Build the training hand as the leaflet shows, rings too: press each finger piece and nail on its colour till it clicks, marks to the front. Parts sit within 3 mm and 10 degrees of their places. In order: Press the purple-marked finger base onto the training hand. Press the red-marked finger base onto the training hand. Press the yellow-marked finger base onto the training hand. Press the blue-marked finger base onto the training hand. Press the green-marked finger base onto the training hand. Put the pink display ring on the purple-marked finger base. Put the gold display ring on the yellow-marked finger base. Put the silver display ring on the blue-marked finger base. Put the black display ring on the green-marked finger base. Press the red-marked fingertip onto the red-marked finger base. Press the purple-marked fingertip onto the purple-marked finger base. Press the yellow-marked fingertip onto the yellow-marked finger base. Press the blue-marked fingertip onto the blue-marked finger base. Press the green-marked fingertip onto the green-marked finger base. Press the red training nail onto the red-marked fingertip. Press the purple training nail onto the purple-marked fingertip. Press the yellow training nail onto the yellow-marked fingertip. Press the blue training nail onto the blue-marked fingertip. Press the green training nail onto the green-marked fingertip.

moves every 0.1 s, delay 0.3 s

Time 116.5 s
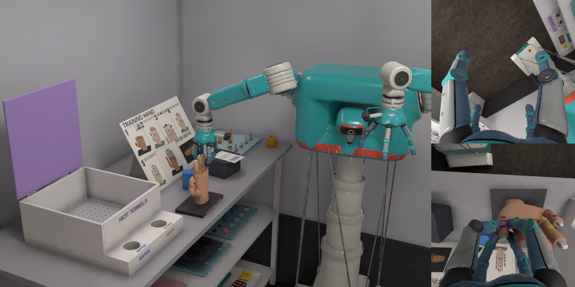C521 R494693704501600500407501464019t500483624i516500623m500516623r484500623e556610681 L627645615501600500406500535126t500573623i573500623m500427623r427500623e696607633

hold
hold
Rt500502499m500497499r502501499
Rt500501500i499500500m500499500r501500500
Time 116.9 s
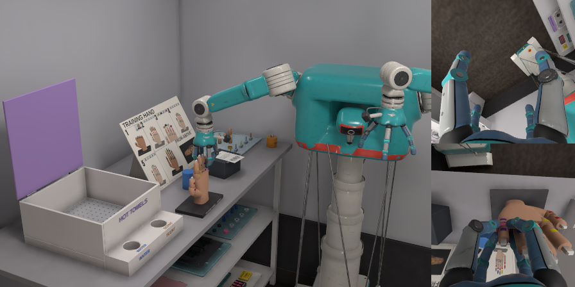C521 R494695704501600500407501464019t500483624i516500623m500516623r484500623e556611680 L627645615501600500406500535126t500573623i573500623m500427623r427500623e696607633

Rt500499500i501500500m500501500r499500500
Rt500498500i502500500m500502500r498500500
Rt500497500i503500500m500503500r497500500
hold
Rt500499500i501500500m500502500r499500500
hold
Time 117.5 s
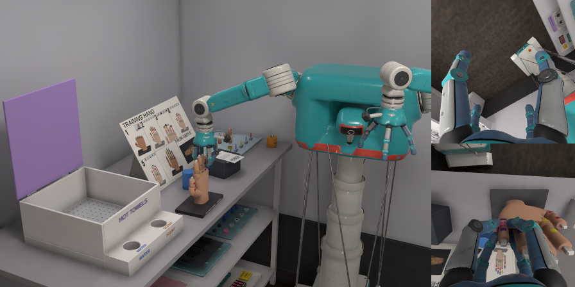C521 R494695704501600500407501464021t500482624i517500624m500517624r482500623e556611680 L627645615501600500406500535126t500573623i573500623m500427623r427500623e696607633

R500498500t500501499
R500492501
R501483501
R501473501
R501465501e506473508
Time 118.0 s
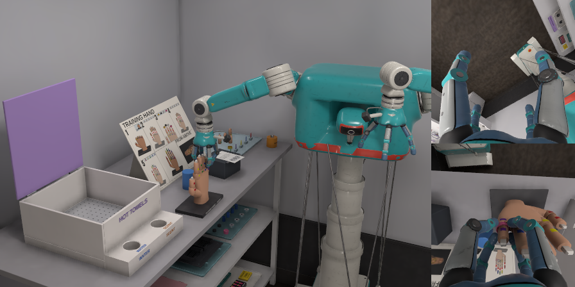C521 R494695704501600500407501464025t500481624i519500624m500519624r481500623e556611680 L627645615501600500406500535126t500573623i573500623m500427623r427500623e696607633

R500456503e504455517
R501451508500501500500e504448524
R505459523500502500500e504459522
R509472539500503500500e501472517
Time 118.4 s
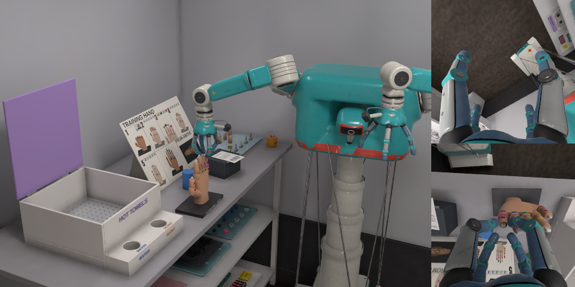C521 R494682704501600500407501464025t500481623i519500624m500519624r481500623e558604682 L627645615501600501406500535126t500573623i573500623m500427623r427500623e696606633

R510483549501503500500e496479515
R510490553501503500500e491482515
R511493554500504500500e487483516
R512493553500504500500e484484518
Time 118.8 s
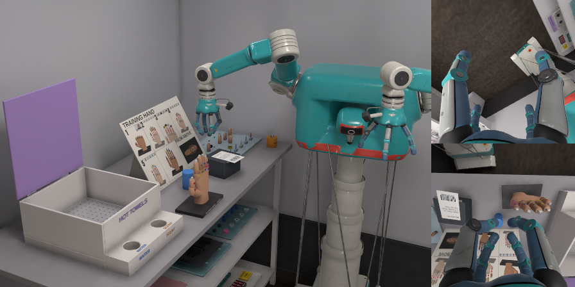C521 R497667716501600500405501467025t500481623i519500624m500519624r481500623e559586692 L627645615501600501406500535126t500573623i573500623m500427623r427500623e696606633

R512493554501504500500e482484520
R511493554501504500500e479484523
R511493554500505500500e477485525
R512493554500505501500e476486528
